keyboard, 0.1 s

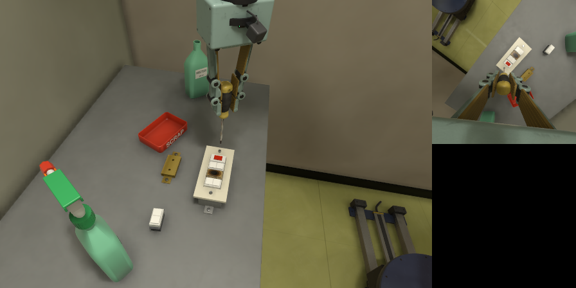R 43 387 492, 1 100 1, -92 1 -39, 31. Base. Camera 631, 4 74 67, 100 -5 0

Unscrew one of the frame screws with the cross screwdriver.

> w1 e9 x31
